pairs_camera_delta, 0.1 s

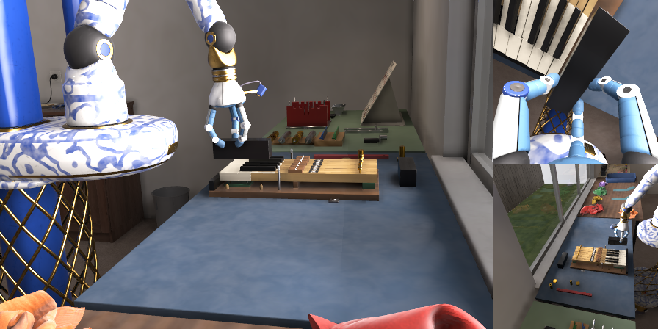R -38 -59 1258, 10 97 24, -22 25 -94, 42, tips 0 -34 147, 20 17 145, -20 16 144. Base. Camera 1137, -5 -97 -23

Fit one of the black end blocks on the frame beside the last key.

position x=+0 y=+10 z=+2 rotation rx=+0.0 ry=+0.5 rz=+0.1 grip=-15 thumb thumb_x=+0 thumb_y=+15 thumb_z=-4 index index_x=-5 index_y=-9 index_z=-3 middle middle_x=+4 middle_y=-9 middle_z=-3 | base forward=+0 left=+0 turn_left=+0.0
